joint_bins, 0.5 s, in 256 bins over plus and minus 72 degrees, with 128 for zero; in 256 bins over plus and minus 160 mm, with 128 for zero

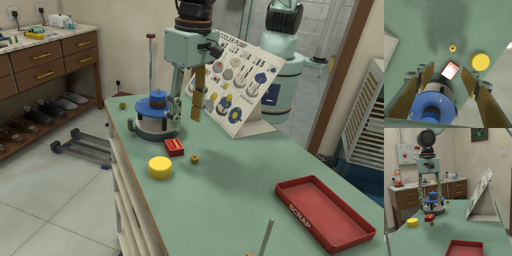R joints 11 42 93 0 44 -80, 850 -165 125, 1 0 -100, 93 -37 1, 74. Torso joints 158. Camera 1507 66 499, -82 -26 -50, -35 93 8

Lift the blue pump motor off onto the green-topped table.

140 120 133 128 131 116 108 128
